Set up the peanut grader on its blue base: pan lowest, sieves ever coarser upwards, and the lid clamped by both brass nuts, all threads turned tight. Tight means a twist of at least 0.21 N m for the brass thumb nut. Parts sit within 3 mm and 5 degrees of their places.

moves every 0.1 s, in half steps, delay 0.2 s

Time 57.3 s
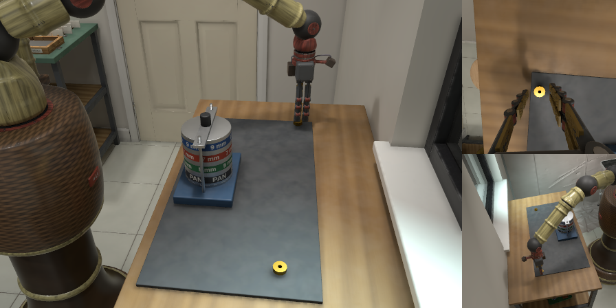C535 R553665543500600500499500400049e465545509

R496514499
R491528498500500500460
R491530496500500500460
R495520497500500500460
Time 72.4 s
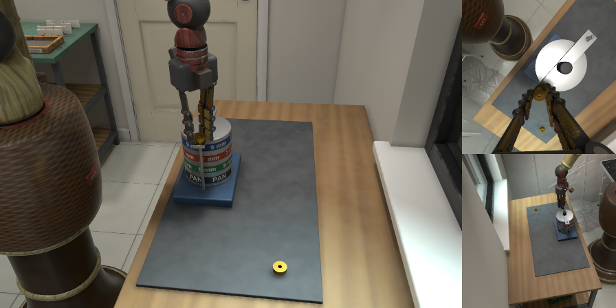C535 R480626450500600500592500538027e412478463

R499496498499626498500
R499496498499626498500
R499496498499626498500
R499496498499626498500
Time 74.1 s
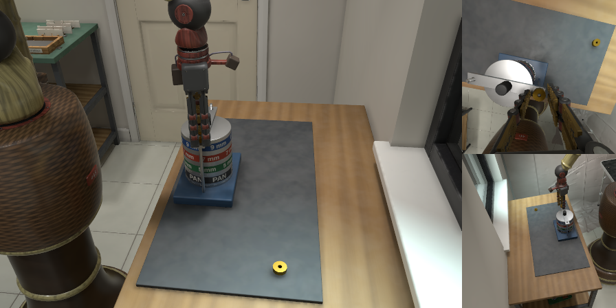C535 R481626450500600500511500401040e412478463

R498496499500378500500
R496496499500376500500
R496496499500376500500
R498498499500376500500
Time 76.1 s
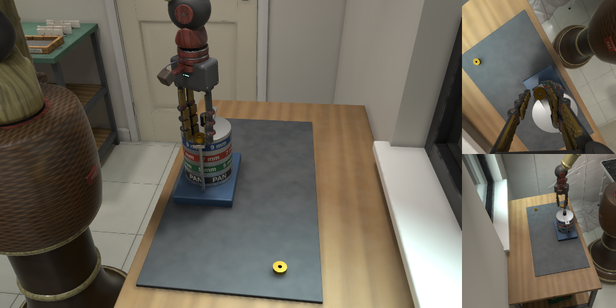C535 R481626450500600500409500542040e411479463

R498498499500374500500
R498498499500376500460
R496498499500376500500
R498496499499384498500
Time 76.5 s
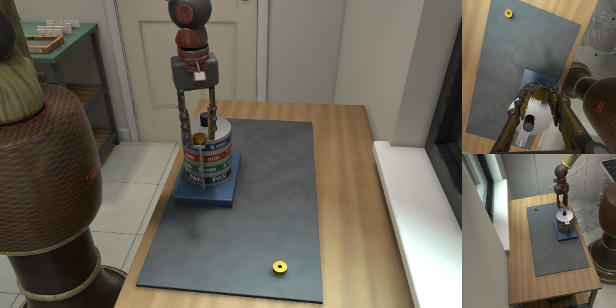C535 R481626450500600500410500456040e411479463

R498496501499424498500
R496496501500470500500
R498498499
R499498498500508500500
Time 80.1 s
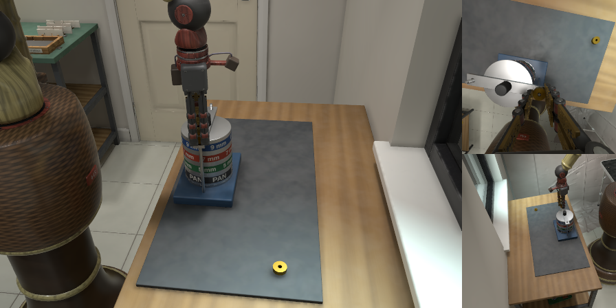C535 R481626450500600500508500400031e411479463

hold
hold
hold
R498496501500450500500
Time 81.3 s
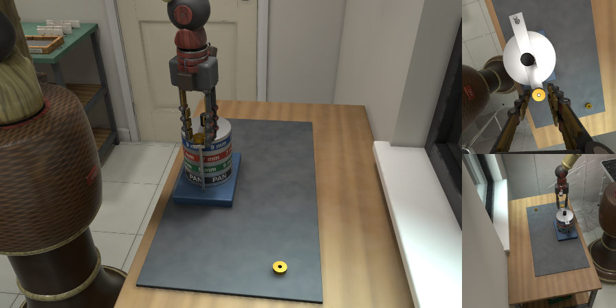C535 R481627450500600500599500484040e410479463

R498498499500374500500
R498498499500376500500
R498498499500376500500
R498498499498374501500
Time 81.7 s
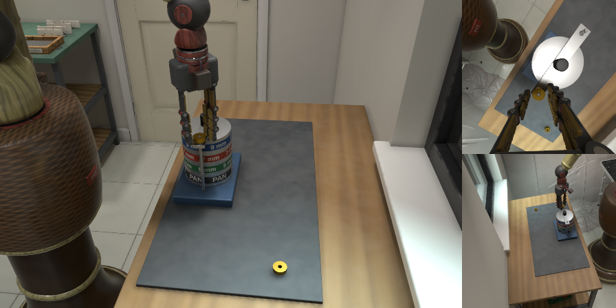C535 R481626450500600500575500567040e410479463

R498496499498374501500
R498496499500376500500
R499496498500376500500
R499498498500374500500
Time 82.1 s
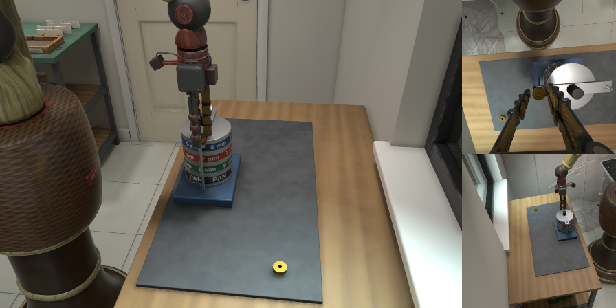C535 R481626450500600499496501600040e410479463

R498498499500374500500
R498498499500376500500
R498498499500376500500
R498496501500374500500
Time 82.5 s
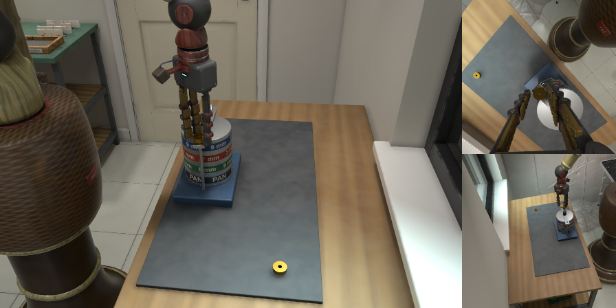C535 R481626450500600500420500560040e410479463

R498496501500374500500
R498496501500376500500
R498498499500376500460
R498498499500374500500
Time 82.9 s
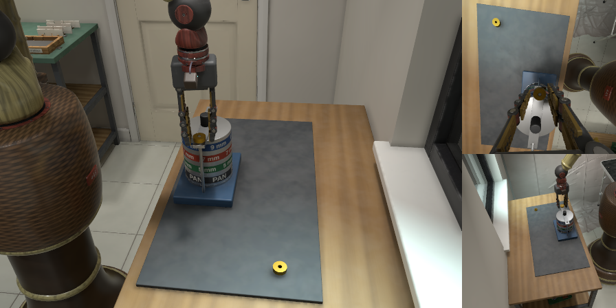C535 R481626450500600500403500476040e410479463

R498498499500382500500
R496496499500424500500
R498496499500470500500
hold
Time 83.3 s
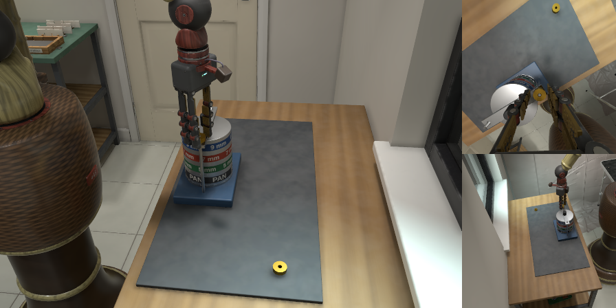C535 R481627450500600500453500412036e410480463

R498498501500508500500
R500498500499550498500
R500498500499596498500
R500498500501622498500
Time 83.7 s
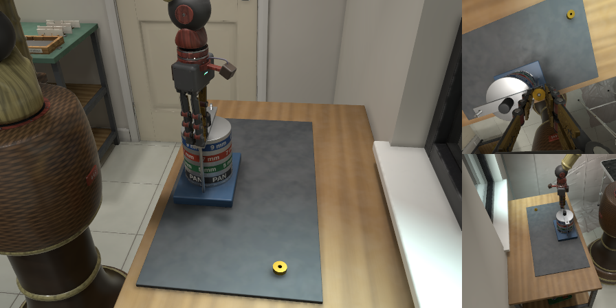C535 R481626450500600500454499411027e410480463

R500498500502626499500
R500498500502628499500
R500498500499628498500
R500498500499628498500
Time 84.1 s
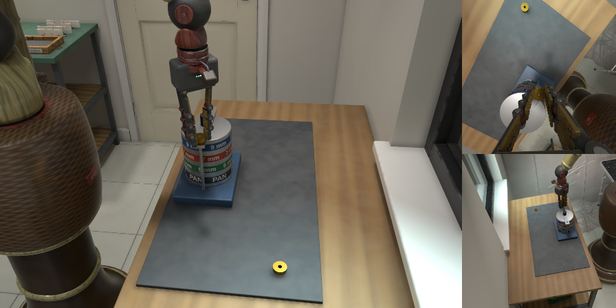C535 R481626450500600500403500474027e411480463

R500498500499628498500
R500498500501628498500
R499498498501628498500
R499498498499628498500
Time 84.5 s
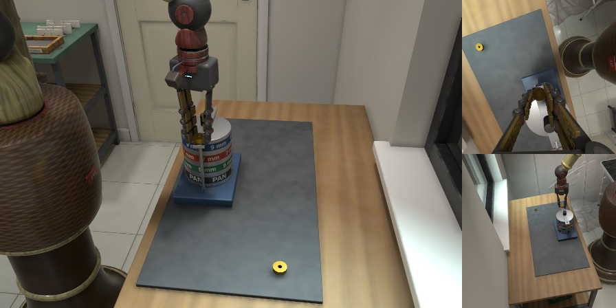C535 R480626450499600500419500559027e411480463

R499498498499628498500
R499498498499628498500
R499498498499628498500
R499498498499626498500
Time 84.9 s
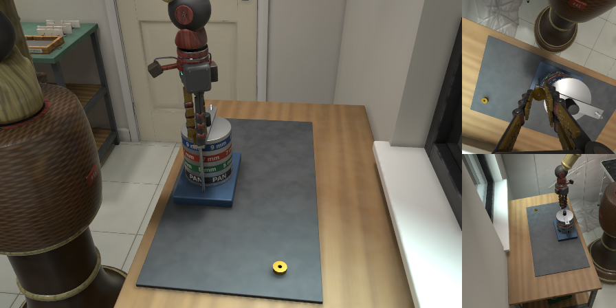C535 R480627450500600500495500600027e410480463

R499498498499626498500
R499498498499626498500
R499498498498626499500
R499498498498626501500
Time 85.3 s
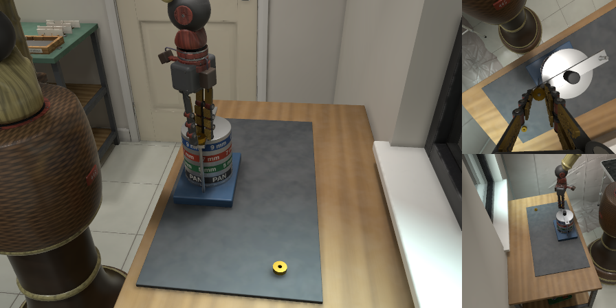C535 R480627450500600500575500566027e410480463

R499498498500626500500
R498498499499626498500
R498498499499626498500
R498498499499626498500
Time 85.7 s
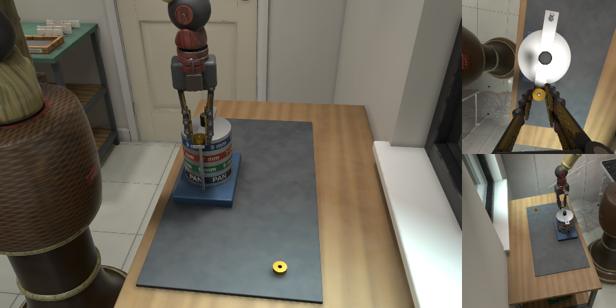C535 R481627450500600500599500483027e410480463

R498498499499626498500
R498498501499626498500
R498498501499616498515
R498498501499572498500
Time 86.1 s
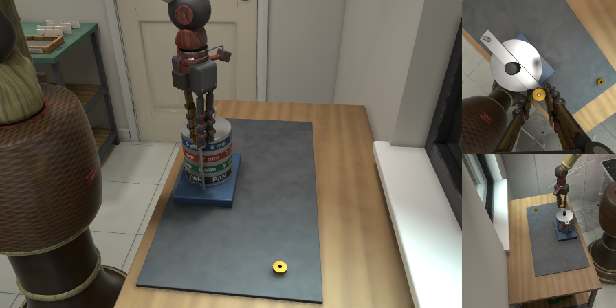C535 R481627450500600500549500413027e410480463

R498498501500524500500
hold
R498496499500496500500
hold
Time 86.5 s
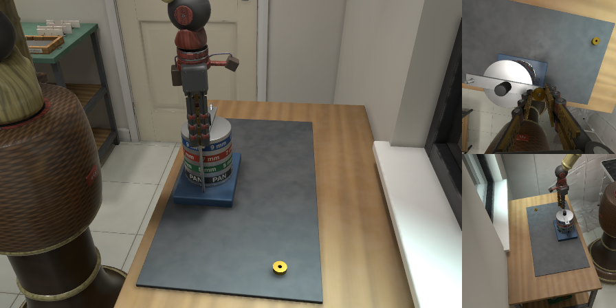C535 R481627450500600500509500400036e410480463

hold
hold
hold
R501478496499496498506
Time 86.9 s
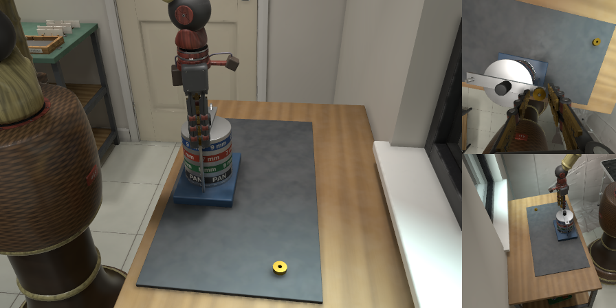C535 R481627450500600500510500401042e410480463

R505460490500486500500
R520454469500464500500
R536468446500442500500
R552488422500424500500
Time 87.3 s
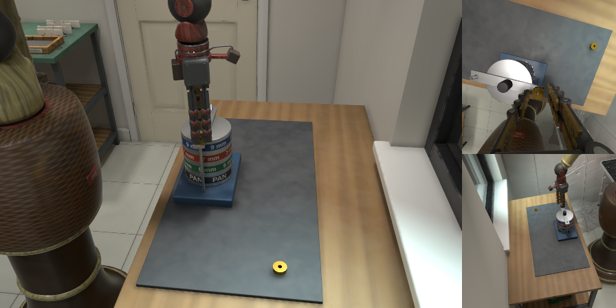C535 R483621448500600500522500402042e408478463

R563500411500412500500
R564516406500406500500
R563526409500406500500
R560540412498406499500
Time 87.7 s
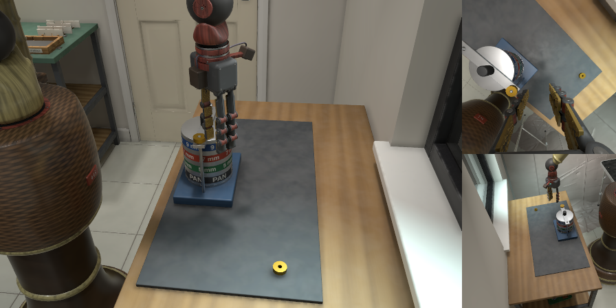C535 R495621431500600501573500431048e418484455

R557548417498404499500
R554560422498404499500
R551568427499404498500
R549578432499406498500
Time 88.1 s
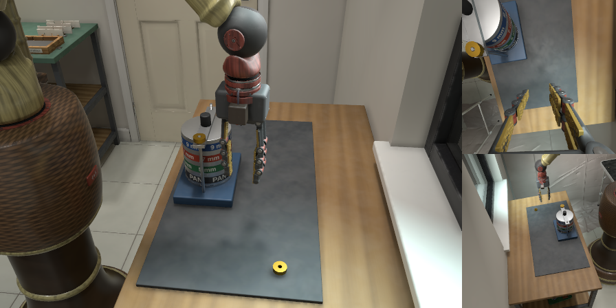C535 R507631413499600500600501491048e431496444

R544584437499406496500
R540588445497406497500
R534588451497408497500
R528580461498420499500
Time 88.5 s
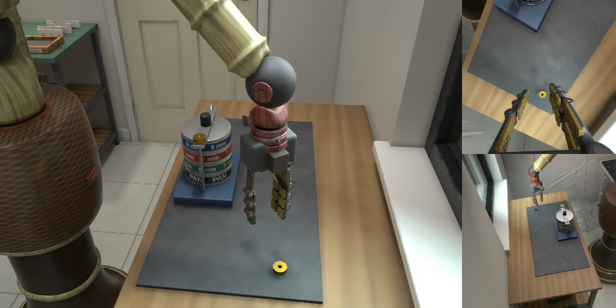C535 R517648400499600501584500555048e443512434

R523568470499434498500
R516548483499452498500
R507532490498468499500
R503514497498482499500
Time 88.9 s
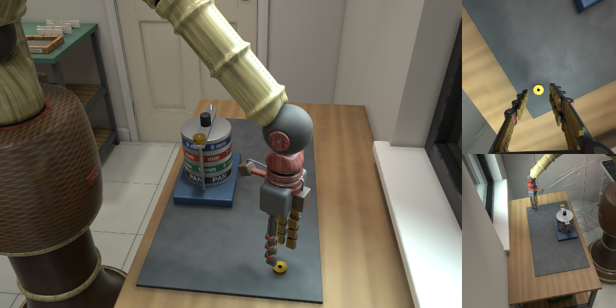C535 R522663393499600501549500587048e449526429

R500502500
R499496502499500498500
hold
R499500502
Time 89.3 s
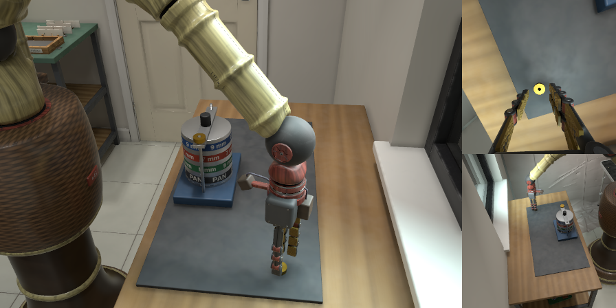C535 R523665392500600500542500591048e450528428

R497514503
R493528504500500500460
R492530502500500500460
R496520501500500500460
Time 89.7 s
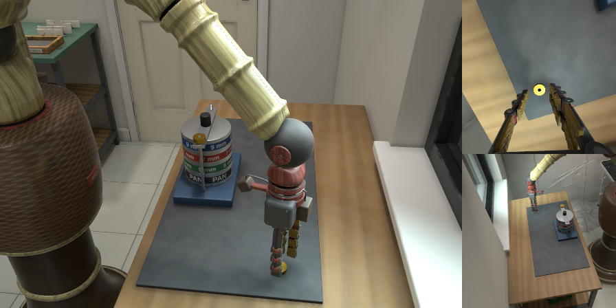C535 R522669392500600500542500591048e451530428

hold
R497500503
R497496503499500498460
R497498503500500500465
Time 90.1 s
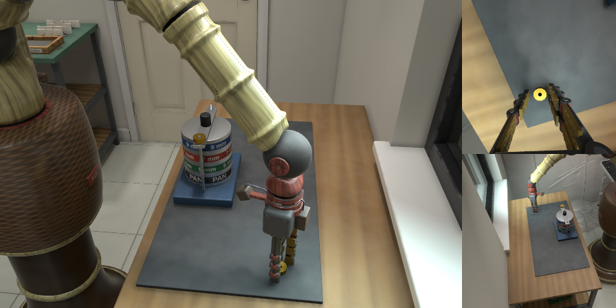C535 R522672392500600500542500591035e451532427

R499496502500500500500
hold
hold
hold
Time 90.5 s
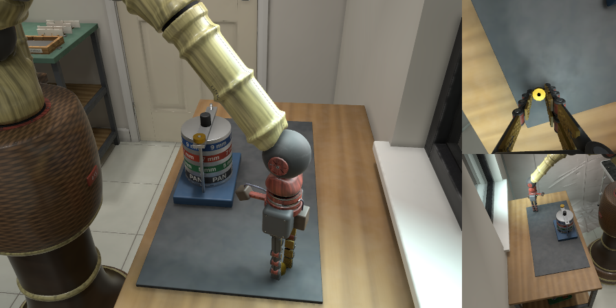C535 R522672392500600500542500591027e451532427

hold
hold
R499496504
Re514498498
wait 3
R497476503500496500500
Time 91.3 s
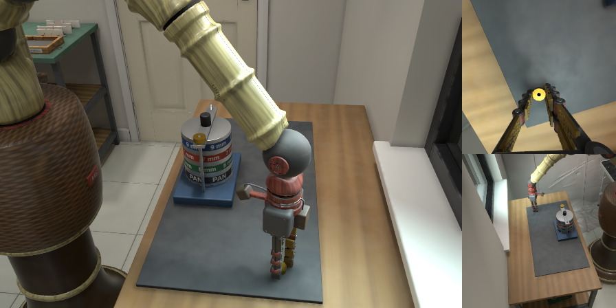C535 R522672392500600500542500591027e452531427

R494454508500488500500
R490436524499466498500
R481432543500446500500
R476424559500428500500
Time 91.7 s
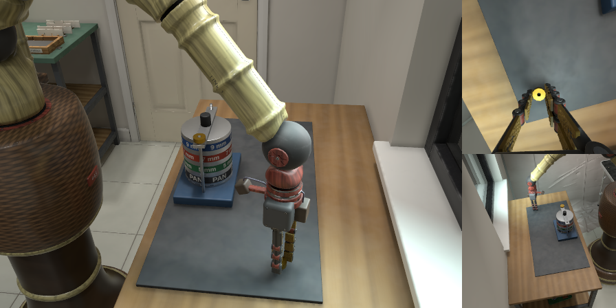C535 R522665394501600500532500595027e450525429

R475418570501416502500
R471418577501410502500
R469420580501410502500
R468422582501410502500
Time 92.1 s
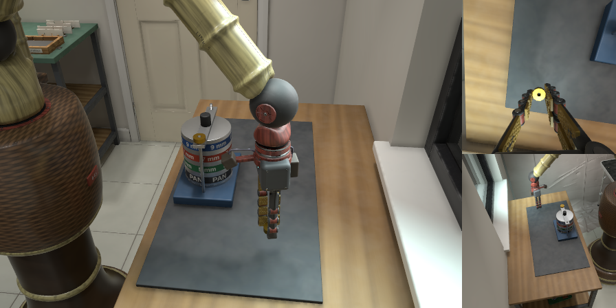C535 R517650407501600500477500597027e443510438

R466424585501408502500
R467428587501408502500
R465430587501410502500
R466434589501410502500
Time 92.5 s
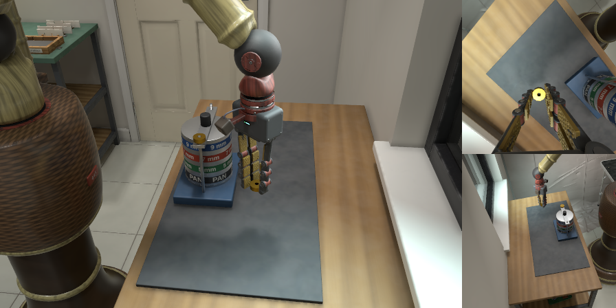C535 R510635424500600499423501564027e434496449

R464438592502408501500
R463442594502408501500
R462446597502410501500
R462452599500410500500
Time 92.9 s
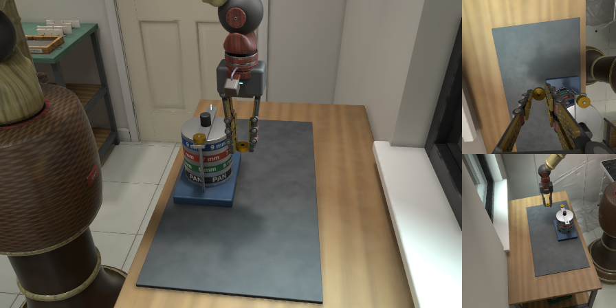C535 R503622443500600500400500505027e423485459

R460460599500408500500
R459470602501408502500
R459480604502410501500
R459496602502412501500
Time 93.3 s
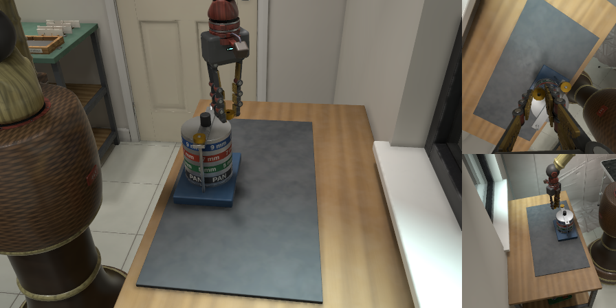C535 R495614463501600499417500444027e413478469

R462508597502414501500
R466518583501424502500
R472522569502436501500
R480522547502454501500
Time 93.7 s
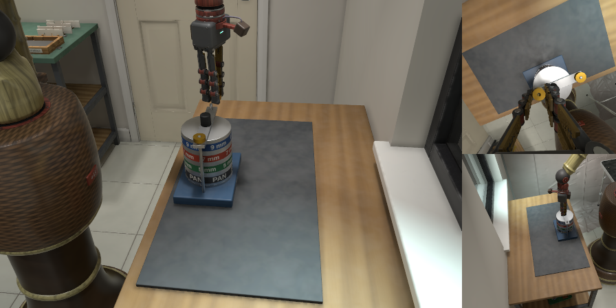C535 R488616483500600499463499407027e408477476

R488516529502470499500
R491508513502484499500
R495500504
hold
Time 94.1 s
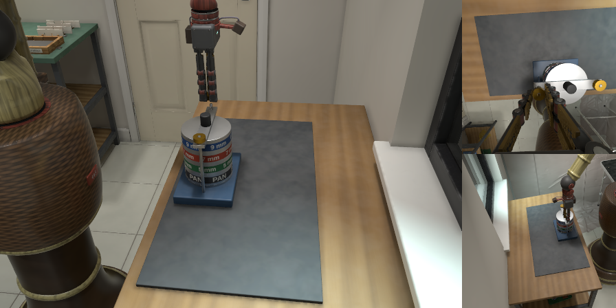C535 R485620490500600500487500401027e409478479

hold
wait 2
R497498497
R496498495
hold
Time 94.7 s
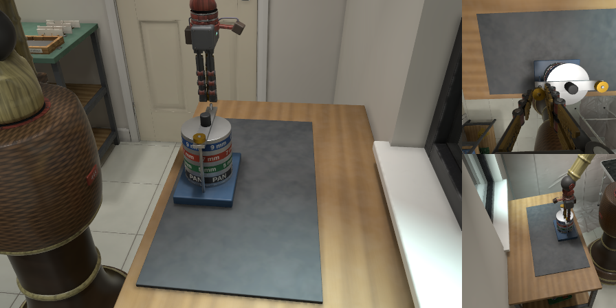C535 R485620490500600500487500401027e409478479

hold
hold
R501504498500498500500
R503510497500496500500
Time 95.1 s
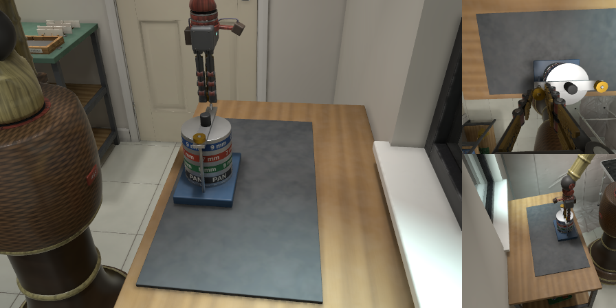C535 R485620490500600500487500401027e409478479

R501512498
R499506498
R498504499
R496506499
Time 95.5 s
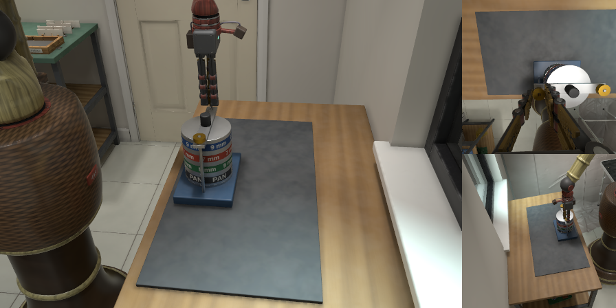C535 R486623490500600500489500401027e411479479

hold
R498502499
hold
hold
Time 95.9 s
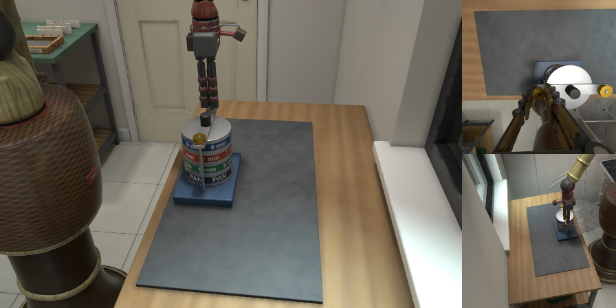C535 R486624490500600500489500401027e412479479

R499504498
R499512498500508500500
R499510498500550500500
R499502498500594500500
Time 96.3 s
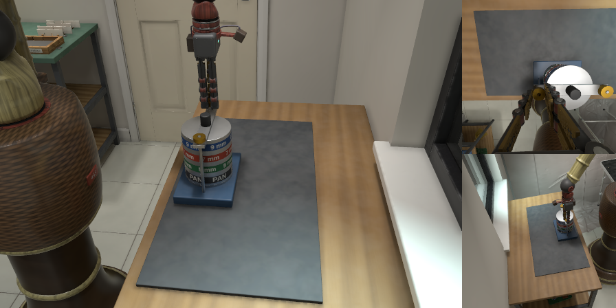C535 R486625490500600500487500401027e413480479

R499502498500620500500
R499502498500626500500
R498502499500628500500
R498502499500628500500
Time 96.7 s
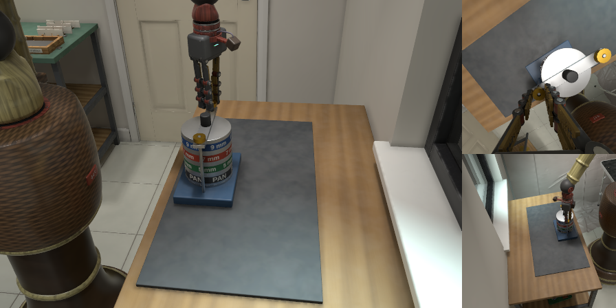C535 R486625490500600500423500436027e414480479

R498502499500628500500
R498502499500626500500
R498502499500626500500
R498502499500628500500
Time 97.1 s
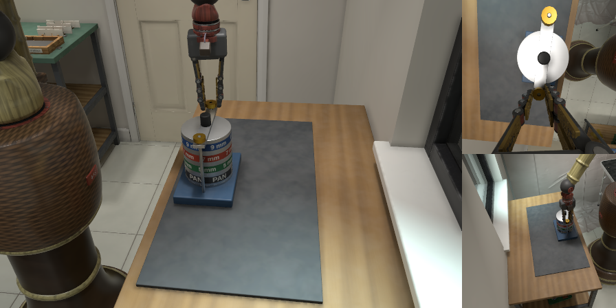C535 R486625490500600500402500519027e413480479

R498502499500628500500
R498502501500628500500
R498502501500626500500
R498502501500626500500
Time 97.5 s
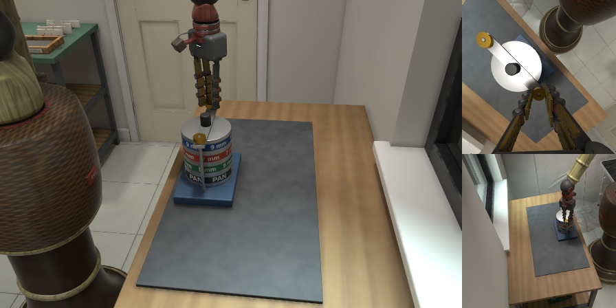C535 R486626490500600500454500589027e413481479

R498502501500628500500
R498502501500628500500
R498502501500628500500
R500502500499626498500
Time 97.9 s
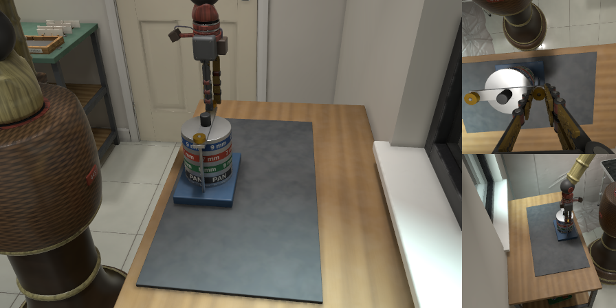C535 R486626490500600500540500592027e413481479

R500502500499626498500
R500502500501628498500
R500502500502628499500
R500502500502626499500
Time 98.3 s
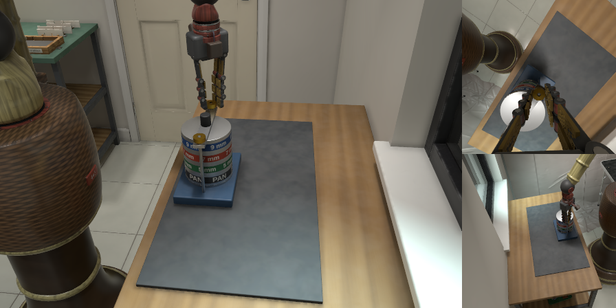C535 R486626490500600500596500527027e413481479

R500502500501626498500
R500502500501628498500
R500502500499628498500
R499502498499618498513
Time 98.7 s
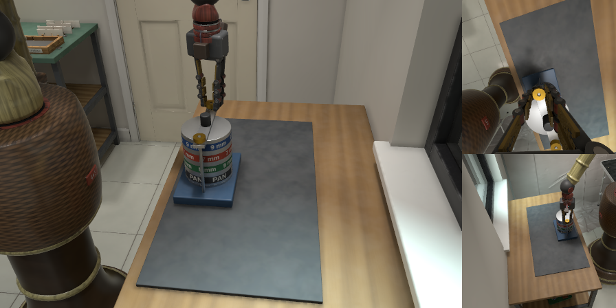C535 R486626490500600500582500443027e414481479

R499502498499574498500
R499502498501524498500
hold
R495496497
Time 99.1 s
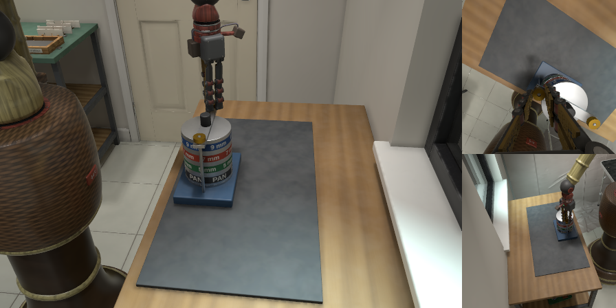C535 R486626490500600500541500409033e414481479

R493494498500500500500
R496494499
hold
hold
